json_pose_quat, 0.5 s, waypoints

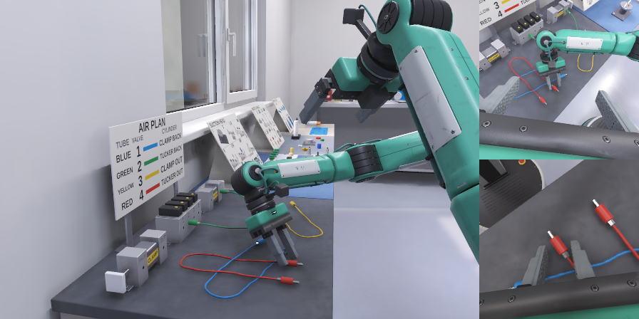R 600 137 18, -52 22 -83, 39 92 0, 34. L 499 251 364, 50 -57 -65, -77 -63 -4, 110. Camera 451 945 430, 30 -93 -21, -95 -31 -1
{"right": {"position": [0.600, 0.137, 0.018], "rotation": [0.289, -0.190, -0.937, -0.057], "gripper": 0.034}, "left": {"position": [0.499, 0.251, 0.364], "rotation": [0.163, 0.818, -0.396, 0.385], "gripper": 0.110}}

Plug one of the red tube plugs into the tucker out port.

{"right": {"position": [0.596, 0.138, 0.012], "gripper": 0.000}, "left": {"rotation": [0.162, 0.817, -0.396, 0.385]}}
